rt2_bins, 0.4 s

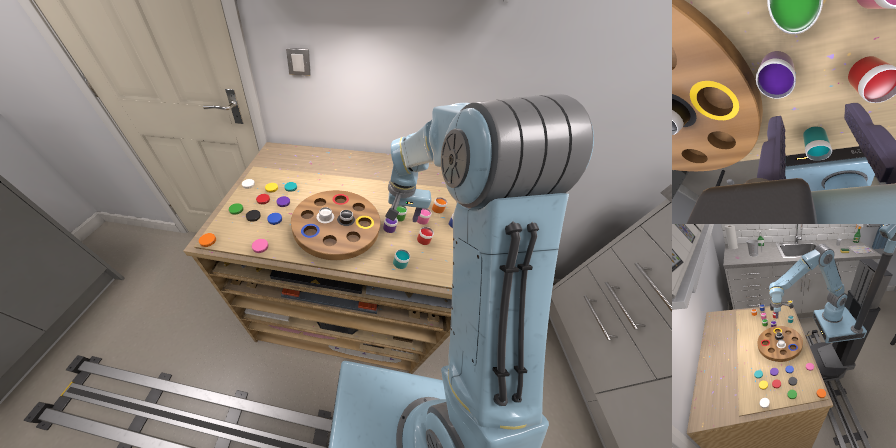R 536 122 95, 0 0 -100, -1 -100 0, 51. Base. Camera 19 199 582, 67 12 -73, 18 -98 0

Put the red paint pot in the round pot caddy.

0 124 76 116 128 128 128 73 128 128 128
